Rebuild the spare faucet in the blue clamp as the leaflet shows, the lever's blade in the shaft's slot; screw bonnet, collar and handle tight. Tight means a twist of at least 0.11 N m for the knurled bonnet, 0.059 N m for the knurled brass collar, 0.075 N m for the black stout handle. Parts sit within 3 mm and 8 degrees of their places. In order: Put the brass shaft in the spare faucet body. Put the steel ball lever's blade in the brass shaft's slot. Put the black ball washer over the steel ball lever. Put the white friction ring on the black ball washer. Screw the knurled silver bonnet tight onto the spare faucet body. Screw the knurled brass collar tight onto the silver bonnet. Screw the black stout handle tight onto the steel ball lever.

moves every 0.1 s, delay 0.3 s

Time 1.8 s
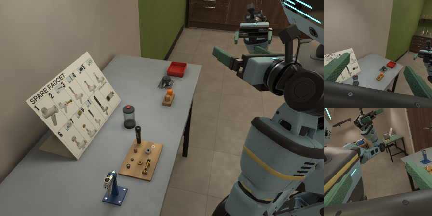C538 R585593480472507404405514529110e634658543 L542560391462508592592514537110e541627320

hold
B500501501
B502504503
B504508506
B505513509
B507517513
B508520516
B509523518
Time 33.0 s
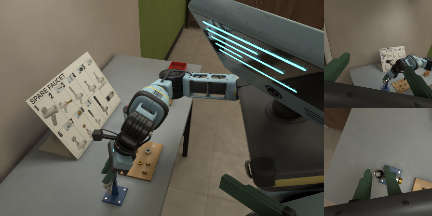C538 R456657369451586486472500596025e508621449 L507560289428508569570514570110e535627225

R519507536501493498500
R521516540501492498500
R522521541502492498500
R522524541502491497500
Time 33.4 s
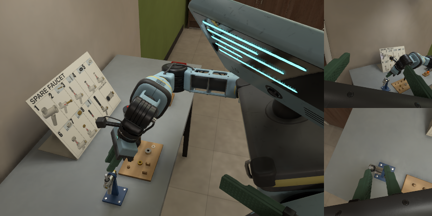C538 R460651376453587484467499595025e511619457 L507560289428508569570514570110e535627225

R521524540501491497500e533507539
R521524540501492498500e536505538
R521525541501492498500
R521525541501491498500
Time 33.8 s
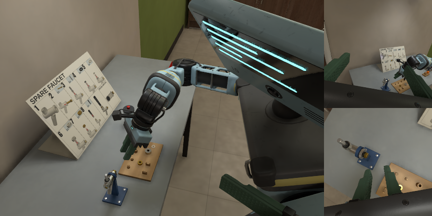C538 R469659394458588481456498590025e522624475 L507560289428508569570514570110e535627225

R521524540501491498500
R521524538501491498500
R520524536501491498500
R516522531500492498500
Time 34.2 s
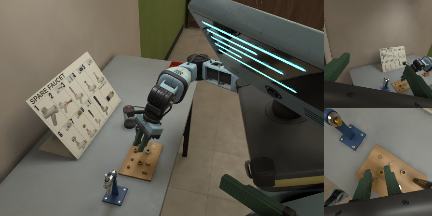C538 R478670411463590476444499583025e539626490 L508560289428508569570514570110e535627225

R512519525500494498500
R508514516501495499500
R505509509
R502504504500499500500
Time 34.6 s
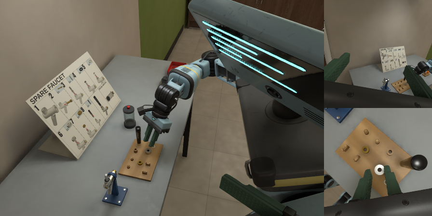C538 R486680427469591473434500575025e555626499 L508560289428508569570514570110e535627225

hold
hold
R500503500
R500507500
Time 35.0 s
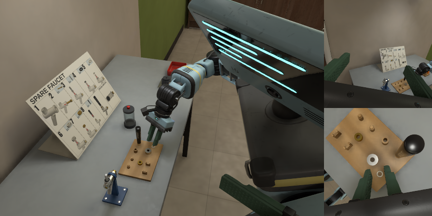C538 R489684431471591472431500572025e560626501 L507560289428508569570514570110e535627225

R500512500
R500515500
R500512500
R500507500
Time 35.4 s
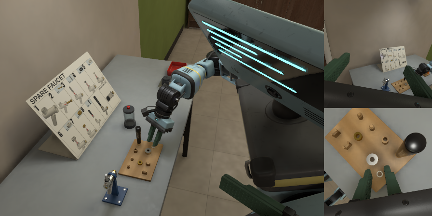C538 R489685432471591472431500572025e560627501 L507560289428508569570514570110e535627224

R500503500
hold
R500500500500500500497
hold
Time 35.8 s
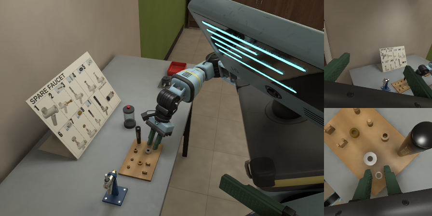C538 R489690432471591472431500572025e560628501 L507560289428508569570514570110e535627224

R500500500500500500497
R500500500500500500497
hold
R500500500500500500497
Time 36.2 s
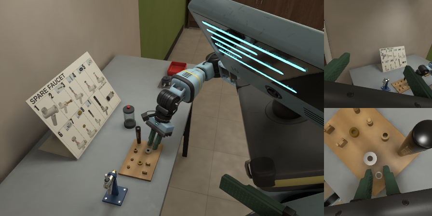C538 R489691432471591472431500572022e560628501 L507560289428508569570514570110e535627224

hold
R500500500500500500497
hold
R500500500500500500497
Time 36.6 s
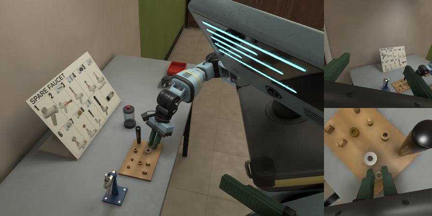C538 R489691432471591472431500572016e560628501 L507560289428508569570514570110e535627224

hold
hold
hold
hold
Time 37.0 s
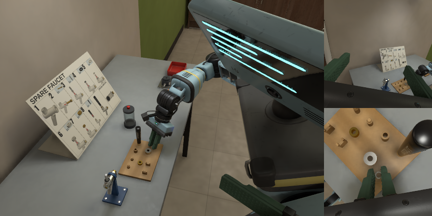C538 R489691432471591471431500572013e560628501 L507560289428508569570514570110e535627224

R500497500
R499493499e497494500
R496485493
R493479486
R487474475
R482471467
R479469461
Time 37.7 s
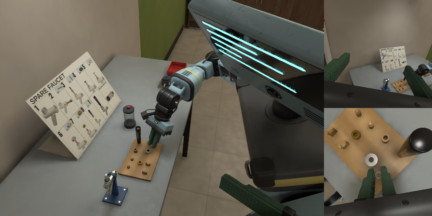C538 R488687430471591472431500572013e559627501 L508560289428508569570514570110e535627224

R479469459
R478468458e457491472
R478469458e458487469
R478469457
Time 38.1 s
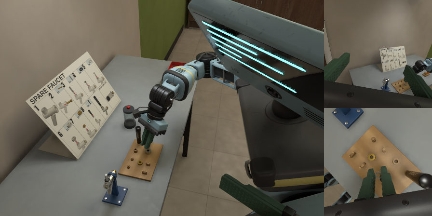C538 R481675417471591472431500572013e545626494 L507560289428508569570514570110e535627224

R479469457
R478469457
R478473458
R478480459
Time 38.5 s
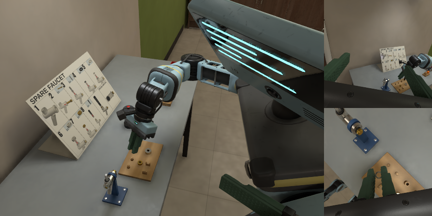C538 R472662399471591472431500572013e527622481 L507560289428508569570514570110e535627224

R479488460
R482498465
R485504472
R491506483
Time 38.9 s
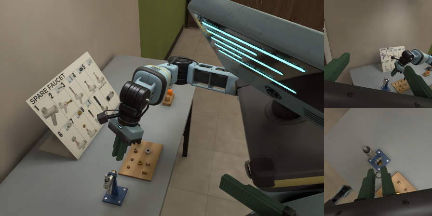C538 R462650381471591472431500572013e514616464 L507560289428508569570514571110e535627224

R496505492
R498503498
hold
R500500500
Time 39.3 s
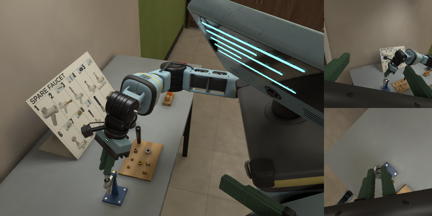C538 R456651369471592472430500572013e508616451 L507560289428508569570514570110e535627224

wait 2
R500501500
R500502500
R500504500
R500506500
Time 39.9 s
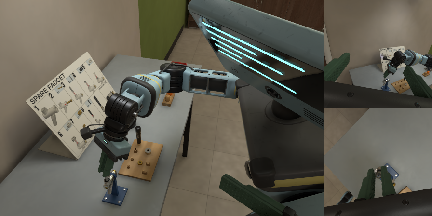C538 R456651368471591472431500572013e508616451 L507560289428508569570514570110e535627224

R500508500
R500510500
R500511500
R500510500
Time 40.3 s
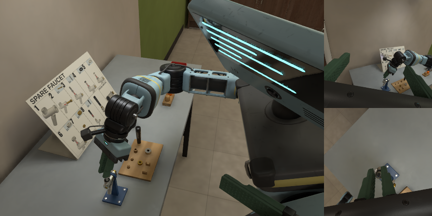C538 R456653368471591472431500572013e508617451 L507560289428508569570514570110e535627224

R500509500
R500508500
R500506500
R500503500
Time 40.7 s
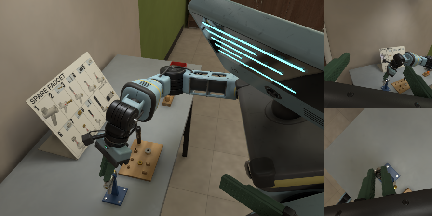C538 R456657368471591472431500572013e508619451 L507560289428508569570514570110e535627224

R500502500
hold
R500500500
hold
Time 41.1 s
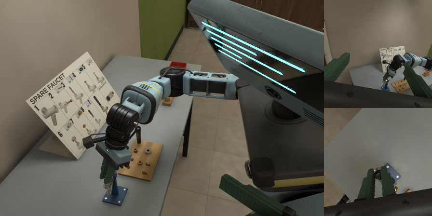C538 R456660368471591472431500572013e508621451 L507560289428508569570514570110e535627224

R500500500500500499512
hold
hold
hold
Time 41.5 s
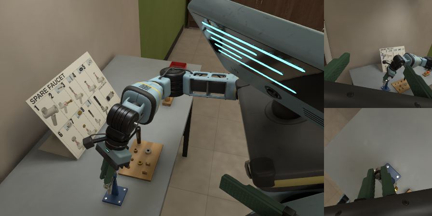C538 R456660368471591472431500572013e508621451 L507560289428508569570514570110e535627224

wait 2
R500496500502496501511
R500491500504490502500
R501484501508482503500
R502480504511475503500
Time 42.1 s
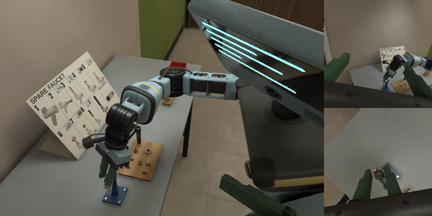C538 R456660368471592472431500572025e508621451 L507560289428508569570514570110e535627224

R506481512512470504500
R511488521513466504500
R516500532513465503500
R520511539512465502500
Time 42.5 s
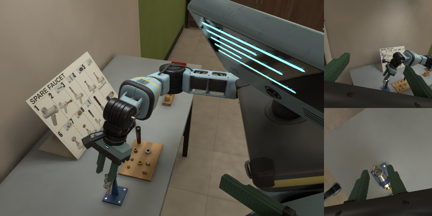C538 R456654369474593475415491552036e507615449 L507560289428508569570514570110e535627224

R522521542512464501500e516503533
R521526542511463501500
R521528541510463501500
R522529541510463500500
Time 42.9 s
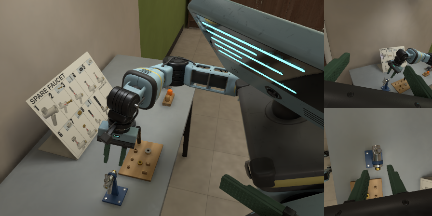C538 R463653381481596481402481501036e511613458 L507560289428508569570514570110e535627224

R521528541510463499500
R521528541509464498500
R521529540508463498500
R519527538507463497500
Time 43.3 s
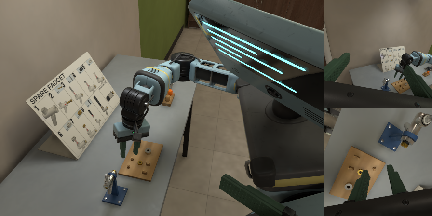C538 R472665399488598488417483447036e519616472 L507560289428508569570514570110e535627225

R517525533506466497500
R513522526505470497500
R509516517504477497500e507500507
R505509510502485498500
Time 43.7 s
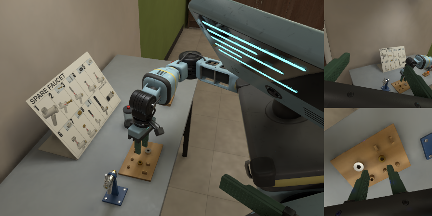C538 R481677416495600495457493410036e528620482 L508560289428508569570514570110e535627225

R502504504501493499500
hold
hold
R500500500
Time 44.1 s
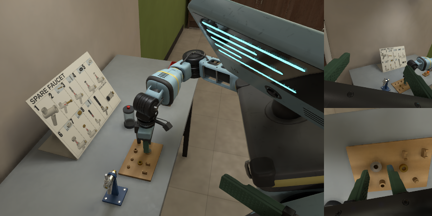C538 R485684425500600499491499400036e532621486 L507560289428508569570514570110e535627224

hold
R500503501
R500507501
R500512501
R500514500
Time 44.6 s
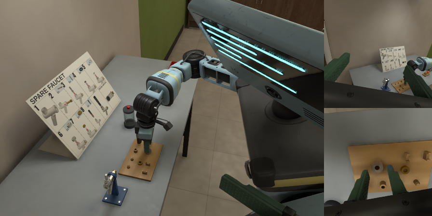C538 R485684425500600500492500400036e532621486 L507560289428508569570514570110e535627224

R500511500
R500507500
hold
hold
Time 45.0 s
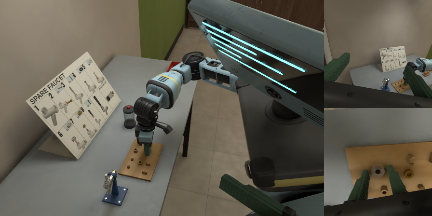C538 R485690425501600500492500400036e532623486 L507560289428508569570514570110e535627224

R500500500500500500464
hold
hold
hold
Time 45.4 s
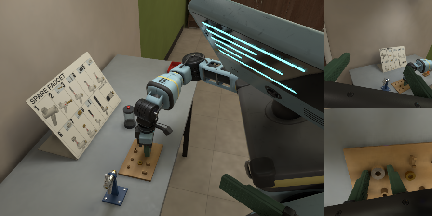C538 R485691425500600500492500400036e532624486 L507560289428508569570514570110e535627224

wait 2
R500497500
R500492499
R499486498500499500500
R498481495500498500500
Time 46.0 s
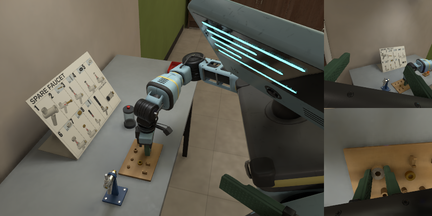C538 R485691425501600500492500400025e532624486 L507560289428508569570514570110e535627224

R493475486500495500500
R489471477500491500500
R484469469500487500500
R481469463500485500500
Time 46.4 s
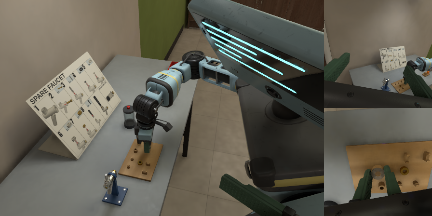C538 R484684424500600500494500400025e532621486 L508560289428508569570514570110e535627224

R480468460500484500500
R480468460500484500500e474481464
R479467460500484501500
R479468460500484501500
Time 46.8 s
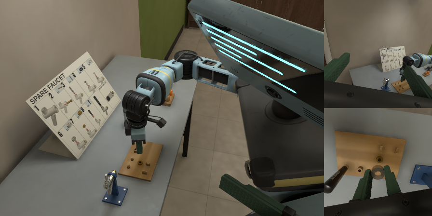C538 R477671410501600500514500401025e522616476 L507560289428508569570514570110e535627224

R480471460500484500500
R480473460500484500500
R480480459500485501500
R480489461500486501500
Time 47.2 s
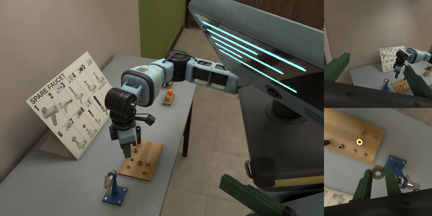C538 R469657392500600500538500407025e512609460 L507560289428508569570514570110e535627225

R483499467500489501500
R487505474500492501500
R492507485
R495505493500499500500
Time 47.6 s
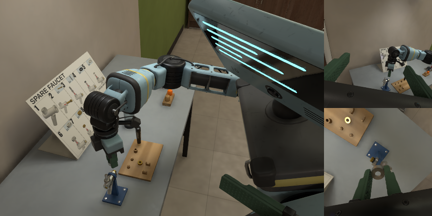C538 R460650375501600500557500418025e505604440 L507560289428508569570514571110e535627225

R498503497
hold
hold
hold
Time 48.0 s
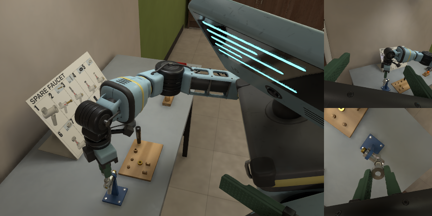C538 R457652369500600500561500421025e504605431 L507560289428508569570514570110e535627225

R500500501500499500500
R500501501500498500500
R500503500500497500500
R500505500
R500507500500499500500
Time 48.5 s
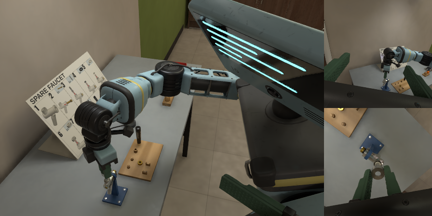C538 R457652369500600500562500421025e504605430 L507560289428508569570514570110e535627225

R500508501
R500509500
R500509500
R500509500
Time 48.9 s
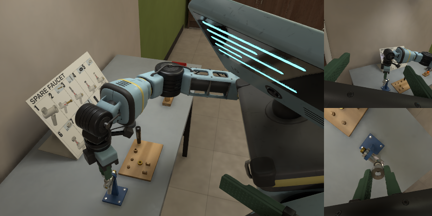C538 R457654369500600500564500423025e504606431 L507560289428508569570514570110e535627225

R500509500
R500508500
R500507500
R500505500
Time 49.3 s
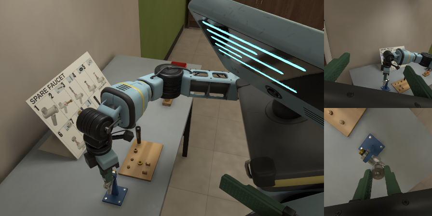C538 R457658369500600500564500423025e504608431 L507560289428508569570514570110e535627225

R500503500
hold
hold
R500501500500522500500
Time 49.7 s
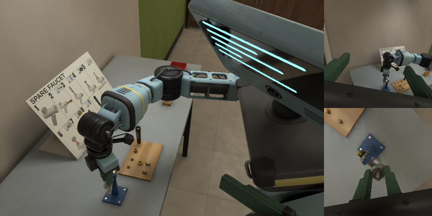C538 R457661369500600500564500423025e504610431 L507560289428508569570514570110e535627225

R500501500500545500500
R500501500500554500500
R500501500500554500500
R500501500500554500500
R500501501500554500500
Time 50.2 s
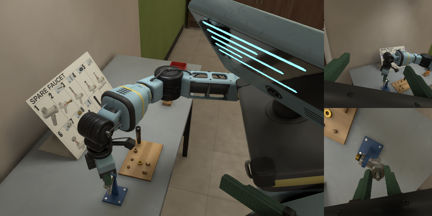C538 R457661369500600500537500407025e504610431 L508560289428508569570514570110e535627225

R500502500500555500500
R500502500500555500500
R500502500500554500500
R500502500500554500500
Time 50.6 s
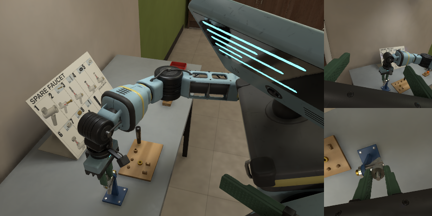C538 R457661369500600500458500409025e504610431 L508560289428508569570514570110e535627225

R500501500500554500500
R500501500500554500500e500497500
R500501500500555500500
R500501500500554500500
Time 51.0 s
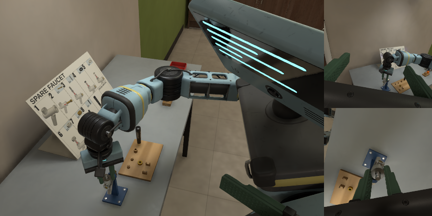C538 R457661369500600500405500468025e504610431 L508560289428508569570514570110e535627225

R500501500500554500500
R500501500500554500500
R500501500500554500500
R500500500500555500500
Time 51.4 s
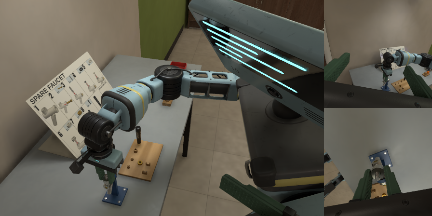C538 R457661369500600500411500546025e504609431 L508560289428508569570514570110e535627225

R500500499500554500500
R500500499500554500500
R500499500500555500500
R500499500500554500500
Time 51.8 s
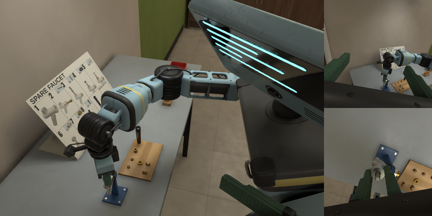C538 R457661369500600500472500596025e504609431 L508560289428508569570514570110e535627225

R500499500500554500500
R500499500500554500500
R500498500500554500500
R500498500500554500500
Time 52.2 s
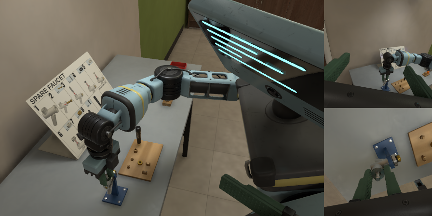C538 R457661369500600500550500587025e504609431 L507560289428508569570514570110e535627225

R500498500500554500500
R500498500500551500500e500495500
R500497500500532500500
R500497500500512500500
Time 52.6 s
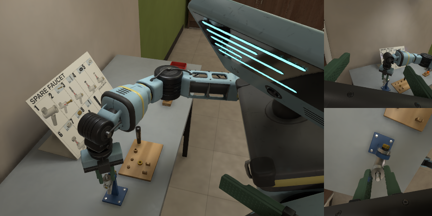C538 R457661369500600500597500524025e504609431 L507560289428508569570514570110e535627225

hold
hold
R500497500500500500514
R500497500500500500509
